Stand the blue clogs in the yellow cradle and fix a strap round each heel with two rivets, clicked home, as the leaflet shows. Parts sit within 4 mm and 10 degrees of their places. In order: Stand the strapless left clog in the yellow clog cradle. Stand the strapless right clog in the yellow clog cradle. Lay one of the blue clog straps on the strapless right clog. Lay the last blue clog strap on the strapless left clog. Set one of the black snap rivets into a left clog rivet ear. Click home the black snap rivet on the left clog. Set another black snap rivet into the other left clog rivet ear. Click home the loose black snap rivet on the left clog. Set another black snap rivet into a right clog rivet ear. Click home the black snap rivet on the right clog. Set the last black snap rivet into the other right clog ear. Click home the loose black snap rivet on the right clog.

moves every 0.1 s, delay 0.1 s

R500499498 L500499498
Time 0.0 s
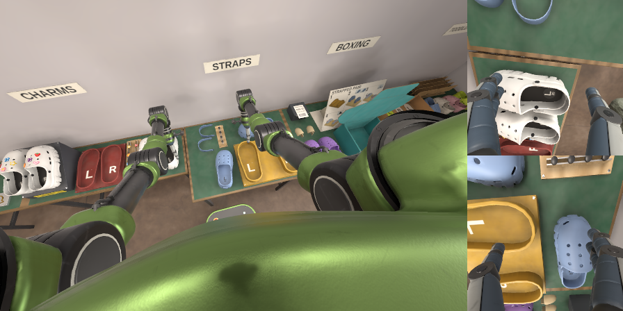C566 R518711383500600500475500597126t500425646i512574647m488574647e534624321 L411711355500600500525500403126t500575645i512426647m488426647e427624293

R497503499503506499500
R491509501508515497500
R484513499511527495500
R477513494512537495500 L501498498
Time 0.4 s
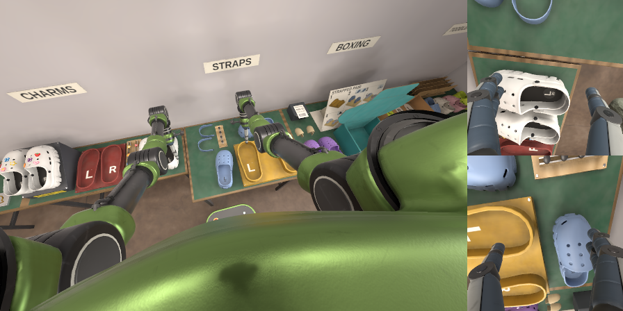C566 R516713383503600505486495599126t500425646i512574647m488574647e533625320 L411711355500600500525500403126t500575645i512426647m488426647e427624293

R473507485510544496500
R471499474506548497500
R470491463503550499500
R469486452502549500500
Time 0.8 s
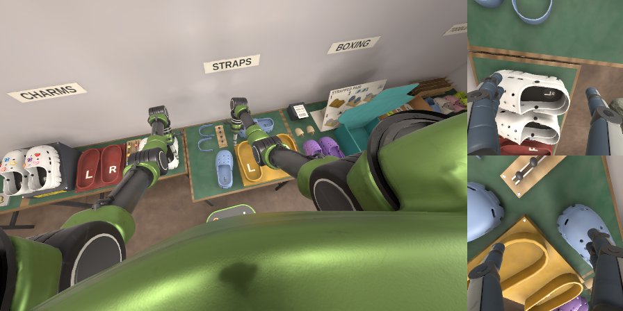C566 R507715378514598512539484591126t500425646i512574647m488574647e533633310 L411711355500600500525500403126t500575645i512426647m488426647e427624293

R469482443501547502500
R469480436502545504500
R470480432502543507500
R470481429501542510500
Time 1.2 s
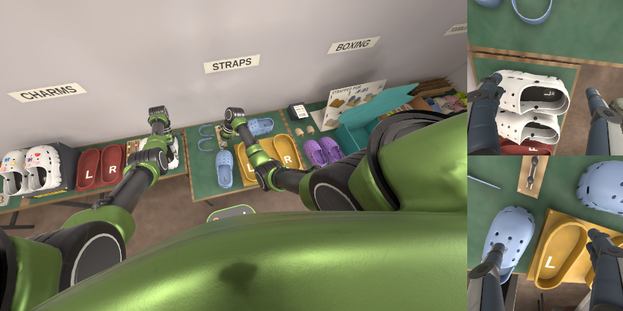C566 R495709358516599505583484554126t500425646i512574647m488574647e536645289 L411711355500600500525500403126t500575645i512426647m488426647e427624294

R474489433500538512500
R478501440499533513500
R485516458499523510500
R492527477499512506500
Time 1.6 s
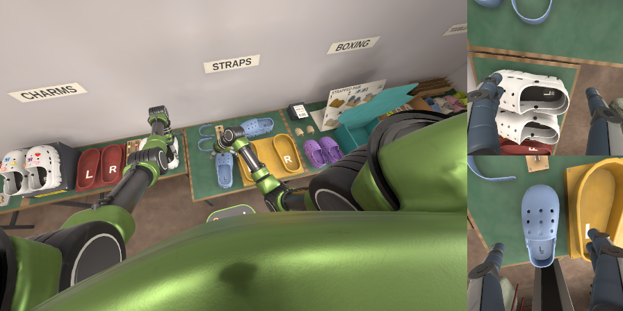C566 R485706335503600501599496511126t500425646i512574647m488574647e545651265 L411711356500600500525500403126t500575645i512426647m488426647e427624294

R498526492
R500517499
hold
hold
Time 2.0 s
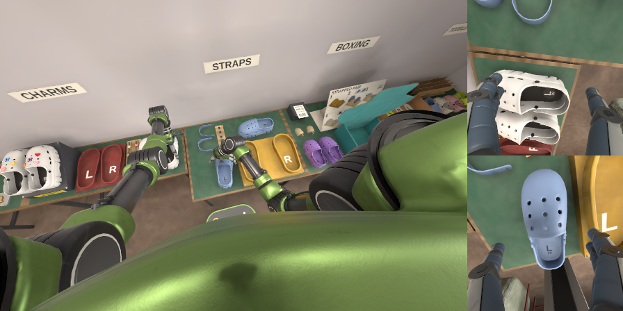C566 R484714332500600500600500505126t500425646i512574647m488574647e548651260 L411711356500600500525500403126t500575645i512426647m488426647e427624294

hold
hold
hold
R501499499
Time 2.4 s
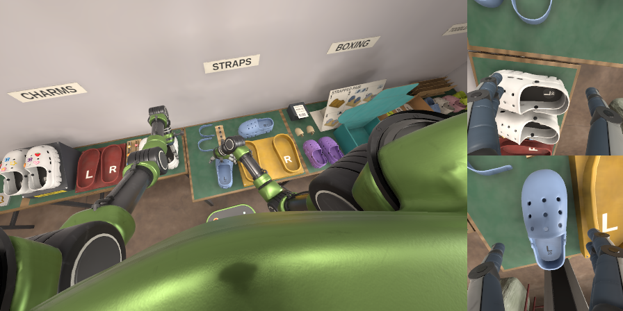C566 R484714332500600500600500505126t500425646i512574647m488574647e548652260 L411711356500600500525500403126t500575645i512426647m488426647e427624294

R501499499
hold
hold
hold
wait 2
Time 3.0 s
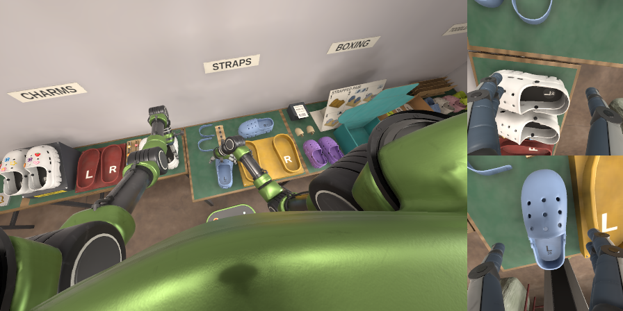C566 R484714332500600500600500505126t500425646i512574647m488574647e548651260 L411711356500600500525500403126t500575645i512426647m488426647e427624294

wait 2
R501512499500499500500t500504500i500496500m500496500
R502525500500498500500t500511500i500489500m500489500
R502536500500498500500t500507503i500495502m500495502
R502538500501498500500t500501499i500499499m500499499
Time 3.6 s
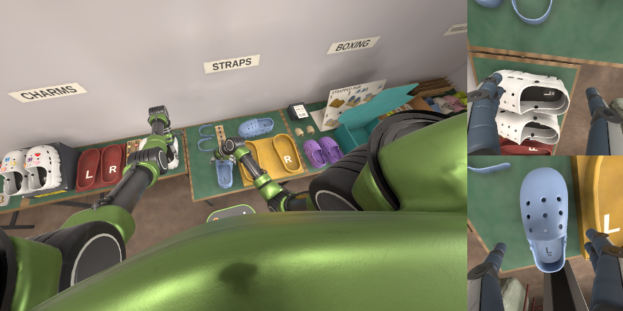C566 R484718332500600500600500506122t500430646i512569647m488569647e548651260 L411711356500600500525500403126t500575645i512426647m488426647e427624294

R502533500501498500500t500502499i500497499m500497499
R502527500t500501498i500498499m500498499
R501521499t500503499i500497499m500497499
R501517499t500507501i500494501m500494501
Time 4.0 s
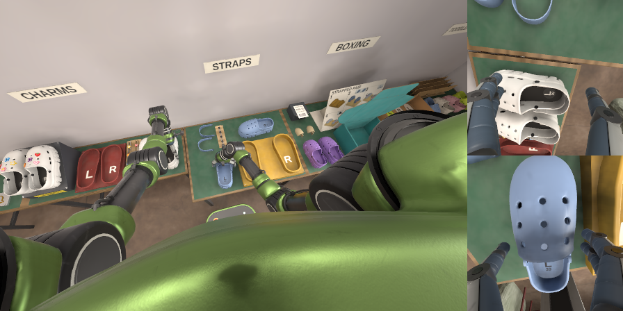C566 R484731332500600500600500508113t500434646i512564647m488564647e547651263 L411711356500600500525500403126t500575645i512426647m488426647e427624294

R500511499t500519503i500485502m500485502
Rt500501500i500501500m500501500
Rt500495499i500504499m500504499
Rt500499499i500499500m500501499
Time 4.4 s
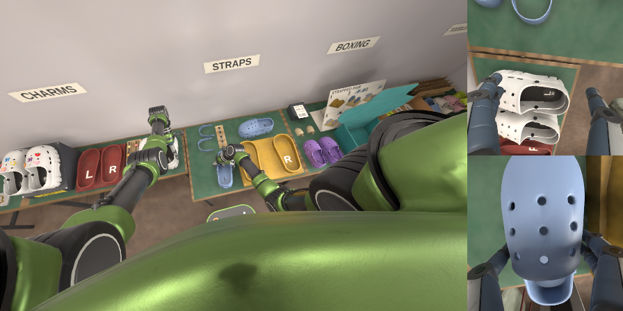C566 R484736332500600500600500508097t500443647i512558648m488556648e546651264 L411711356500600500525500403126t500575645i512426647m488426647e427624294

Rt500515501i500488501m500488501
Rt500527500i500479501m500478501
Rt500497499i500503499m500497499
Rt500505500i500495500m500497500
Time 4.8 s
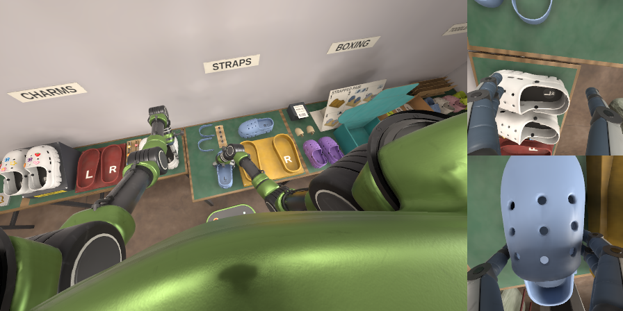C566 R485736332500600500600500508096t500443646i512558647m488555647e546651264 L411711356500600500525500403126t500575645i512426647m488426647e427624294

Rt500517500i500486501m500488500
Rt500530498i500477501m500479500
hold
Rt500530497i500474500m500476499
hold
hold
Rt500529498
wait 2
R501490499
R501480499
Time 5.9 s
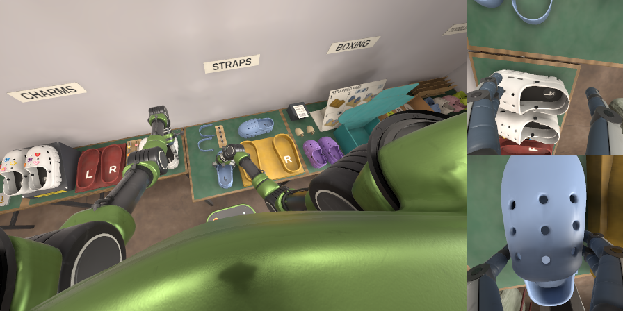C566 R485736332500600500600500508093t500446645i512558647m488554647e546651264 L411711356500600500525500403126t500575645i512426647m488426647e427624294

R500467499
R502458499500499500500
R509450501502496497500
R519447505503492494500
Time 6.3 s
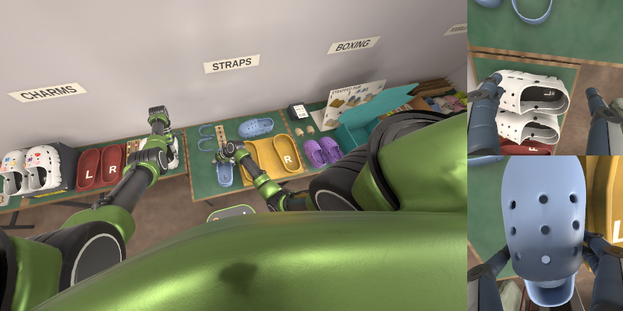C566 R485724332500600501600500509093t500446645i512558647m488554647e547651261 L411711356500600500525500403126t500575645i512426647m488426647e427624294

R536452510503492493500
R553460514500494495500
R565471516499496500500
R571479516500497504500
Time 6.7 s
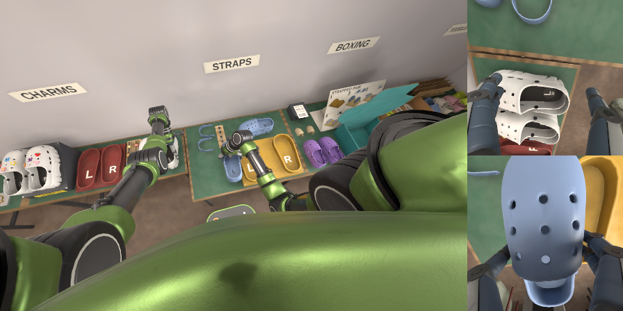C566 R499707336506600504598493518093t500446645i512558647m488554647e549652259 L411711356500600500525500403126t500575645i512426647m488426647e427624294

R570489515503497506500
R563497512505497506500
R543511508505498504500
R523521504
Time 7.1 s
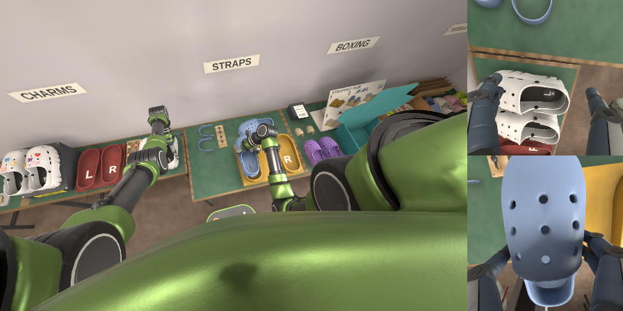C566 R522704342498600507598500521093t500446645i512558647m488554647e550652255 L411711356500600500525500403126t500575645i512426647m488426647e426624294

R508520501
hold
hold
hold
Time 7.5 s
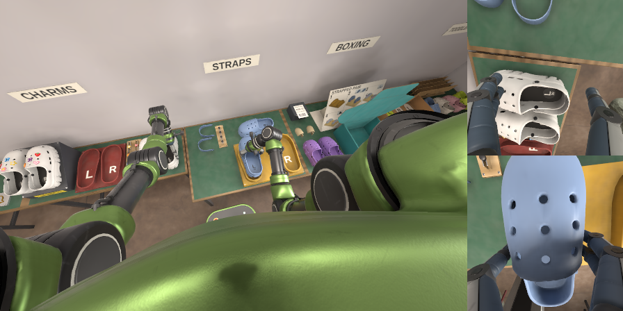C566 R525710342498600509598500522093t500446645i512558647m488554647e550652255 L411711356500600500525500403126t500575645i512426647m488426647e427624294

hold
hold
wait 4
R501507499501500500500
R501515500502499500500
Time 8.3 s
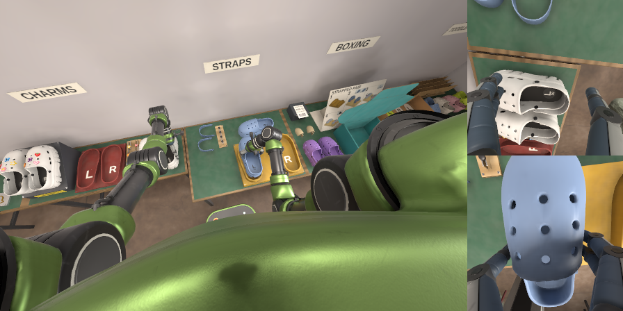C566 R525710342498600509598500522093t500446645i512558647m488554647e550652255 L411711356500600500525500403126t500575645i512426647m488426647e427624294

R501521499
R500521499501500500500
R500517497
R501513496
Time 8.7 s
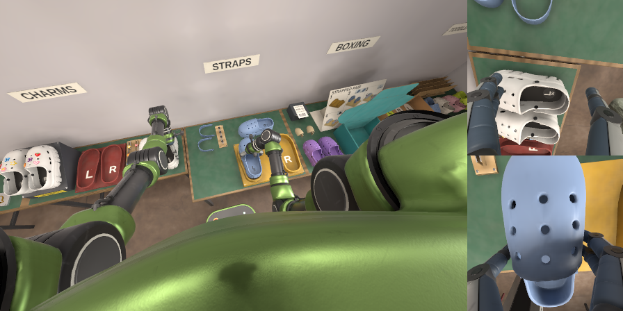C566 R526716343498599510597500522093t500446645i512558647m488554647e550652255 L411711356500600500525500403126t500575645i512426647m488426647e427624294

R502509494
R502506493
R501506495499500500500
R500508499497500499500
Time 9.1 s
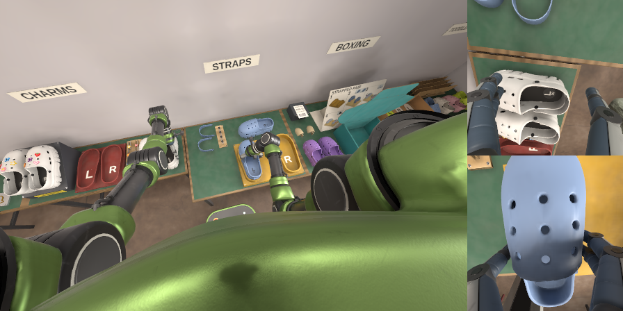C566 R526721341498599510598500522092t500446645i512558647m488554647e550651254 L411711356500600500525500403126t500575645i512426647m488426647e427624294

R500510500495500499500
R500510501494500499500
R500509501495500499500
R500508501496500499500
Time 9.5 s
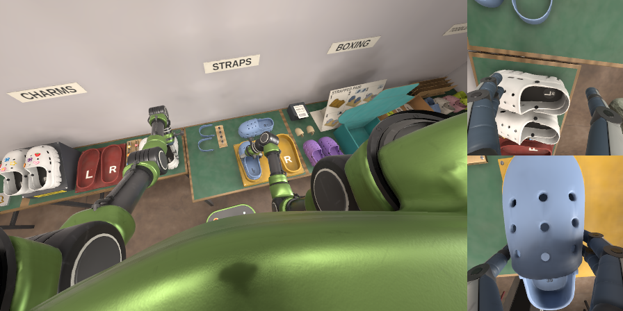C566 R526724342499600506598500522092t500446645i512558647m488554647e550652257 L411711355500600500525500403126t500575645i512426647m488426647e427624294

hold
hold
hold
R500501500t500522499i500481500m500482500 L501506506508493499500
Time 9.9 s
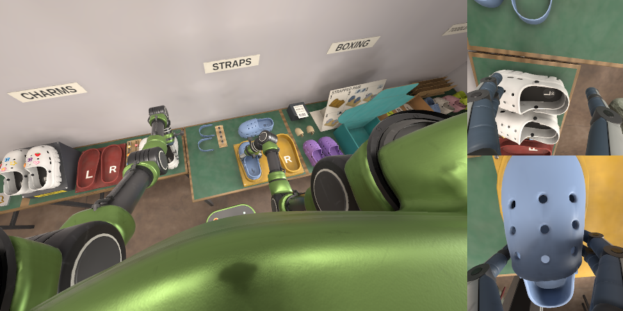C566 R526726343500600502598500522093t500446645i512558647m488554647e550651261 L411711356500600500525500403126t500575645i512426647m488426647e427624294

Rt500508501i500493501m500494501 L503512512515486499500
Rt500499500i500501500m500501500 L505511509521482498500
Rt500498500i500502500m500502500 L507503501524483498500
Rt500497500i500503500m500503500 L508490486524489500500
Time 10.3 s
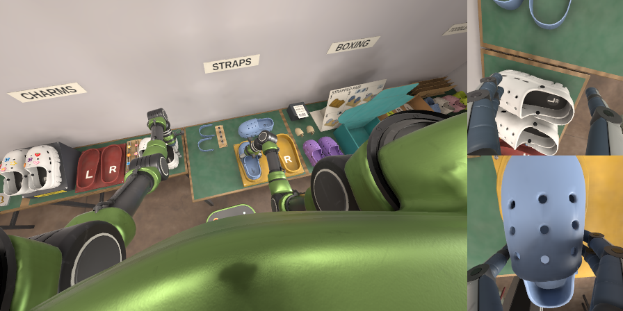C566 R526726343500600502598499522095t500445645i512559647m488555647e550651261 L412714359500599514537513408126t500575645i512426647m488426647e427630288

R500499499t500497500i500504500m500504500 L508478474522495503500
R500488499t500493500i500505500m500505500 L509467462520501506500
R501473499t500495500i500502500m500503500 L510460454520504508500
R501458499i500499500m500502500 L511455448519505510500
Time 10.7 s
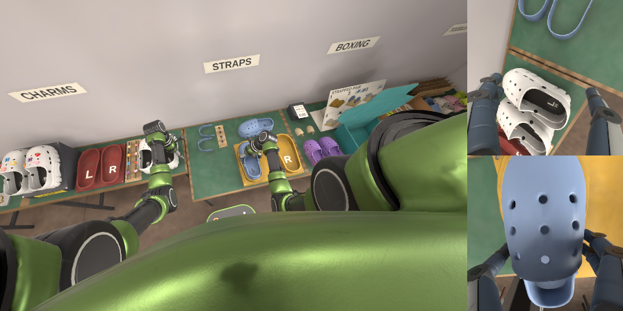C566 R526725343500600502598500522104t500440645i512563647m488560647e550651261 L414708353496591541545539419126t500575645i512426647m488426647e434646261

R500449499i500497500 L511452444517506511500
R500442499i500498500 L511450443514506512500
R500438499 L511450444512506512500
R500442499 L510452447511505511500
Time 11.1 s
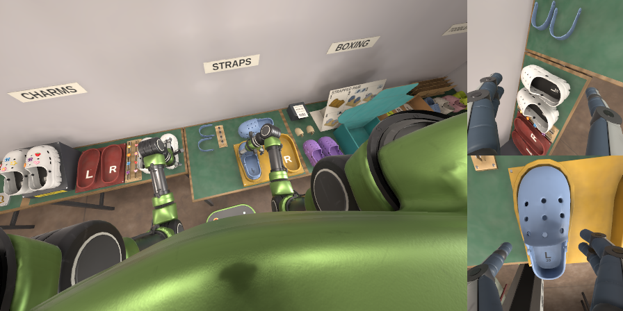C566 R526708343500600503598500522107t500437645i512562647m488561647e550652259 L418691335488579560533560428126t500575645i512426647m488426647e442652232

R500450500 L509454449509505510500
R500467500 L508460456507504509500
R500483499 L507468464505504507500
L504479477504502505500
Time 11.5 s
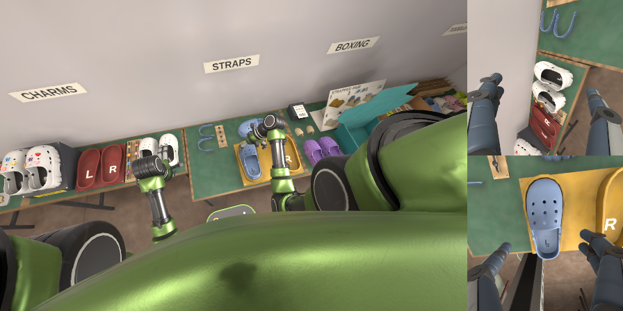C566 R525690343500600503598500522107t500437645i512562647m488561647e550652261 L421674317483569570521572434126t500575645i512426647m488426647e448649210

L502490488
hold
hold
hold
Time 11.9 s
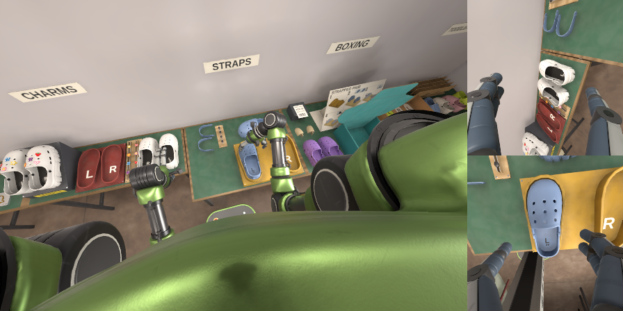C566 R525689343500600502598500522107t500437645i512562647m488561647e550652262 L422669311481566573516575436126t500575645i512426647m488426647e450647203

hold
L500499499
B500502502
B500511513
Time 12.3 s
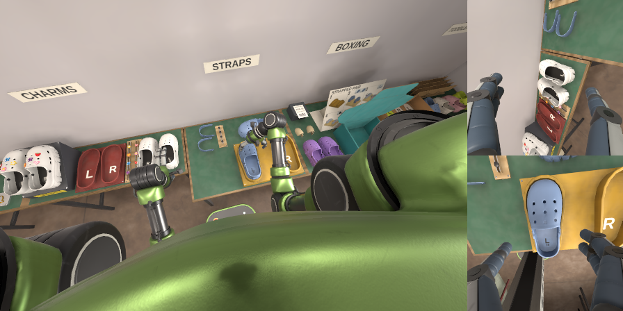C566 R525689343500600502598500522107t500437645i512562647m488561647e550652262 L422669311481566573516575436126t500575645i512426647m488426647e450647203

B501525531
R496499498500500499500 B501538548
B500546557
R493498498 B500548559
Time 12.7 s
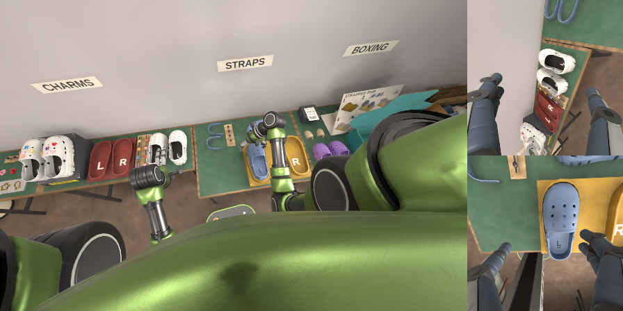C566 R523689343499600502598501522107t500437645i512562647m488561647e545651261 L420668311480566573516575436126t500575645i512426647m488426647e446647202

B501544554
L504498497500501500500 B501533541
B500518523
hold
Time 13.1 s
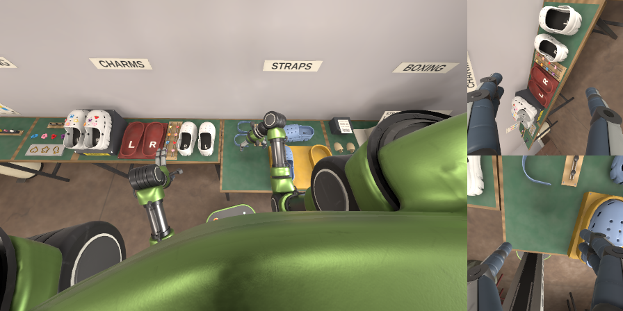C566 R528688343501600502598498522107t500437645i512562647m488561647e554651262 L424669311482566573517575436126t500575645i512426647m488426647e454647203

L510497502
hold
hold
hold
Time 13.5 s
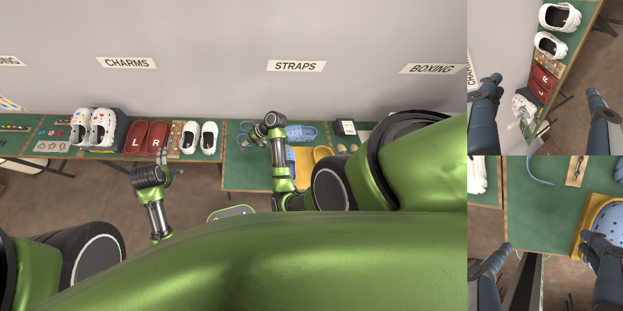C566 R525689343500600502598500522107t500437645i512562647m488561647e548652262 L422668311481566573516575436126t500575645i512426647m488426647e448647203

hold
hold
hold
hold
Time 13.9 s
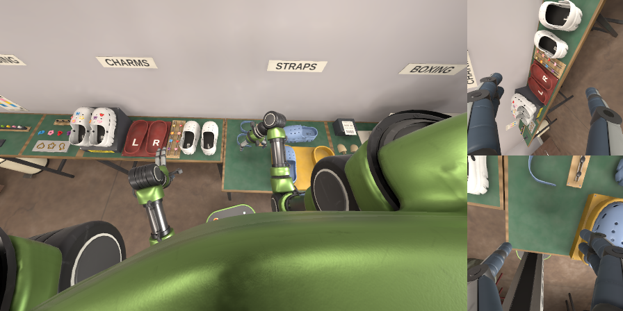C566 R526689343500600502598499522107t500437645i512562647m488561647e551652262 L422669311482566573516575436126t500575645i512426647m488426647e451647203

hold
hold
hold
R499501499 L499501499
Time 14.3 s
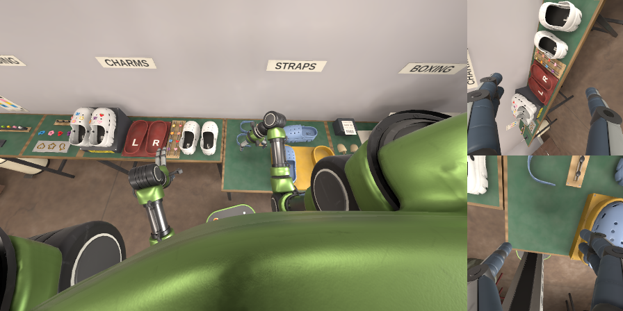C566 R525689343500600502598500522107t500437645i512562647m488561647e549652262 L422669311482566573516575436126t500575645i512426647m488426647e449647203

R499505498e500505500 L499505498e500505500
R500511498e500512500 L500511498e500512500
R501518499e500520500 L501518498e500520500
R501524499e500524500 L501524499e500524500
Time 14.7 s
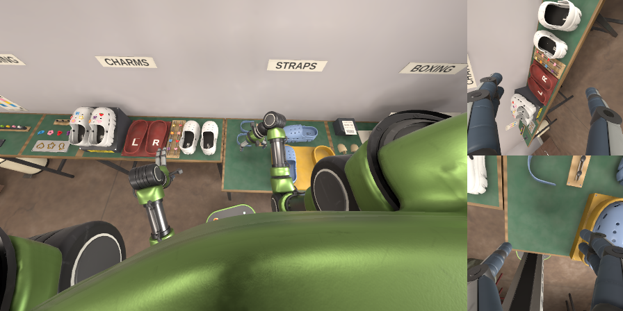C566 R526689343500600502598499522107t500437645i512562647m488561647e550652262 L422669311482566573516575436126t500575645i512426647m488426647e450647203

R500529499e500526499 L501529499e500525499
R500529499e500526499 L500530499e500525499
R500528499e500525499 L500529499e500525499
R500526499e500525500 L500526499e500525500
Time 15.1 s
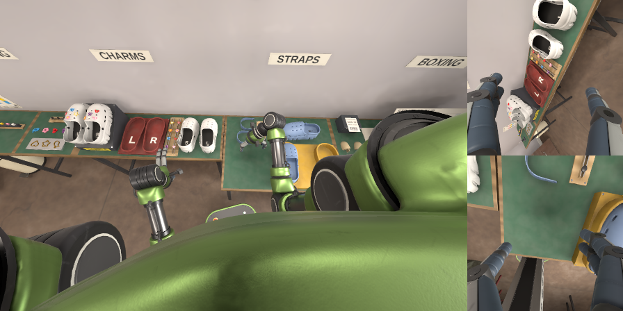C566 R525690343500600502598499522107t500437645i512562647m488561647e550652261 L422670311482566573516575436126t500575645i512426647m488426647e450647202

R500524499e500525500 L500524499e500525500
R500524499e500525500 L500523499e500525500
R500524499e500525500 L500524499e500525500
R500525499e500525500 L500524499e500525500
